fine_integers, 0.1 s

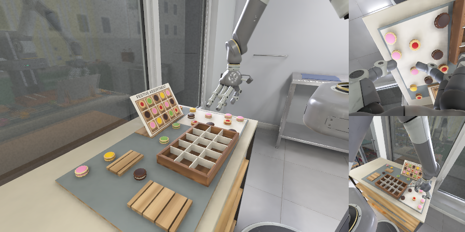R 505 -124 106, 0 2 -100, 13 99 2, 44, tips 0 -36 161, 30 125 157, 0 32 160, -30 125 157. Base. Camera 123 677 414, 64 -65 -41, -72 -69 -1
50544,-12443,10648,-2091,-31340,-279,4439,0,-3612,16056,3034,12452,15682,0,3157,16009,-3034,12470,15694,0,0,0

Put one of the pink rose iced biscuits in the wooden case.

51389,-15178,9638,-2639,-31309,-4,4334,0,-3912,16256,3034,12552,15682,0,3257,16009,-3034,12470,15594,15,0,-4
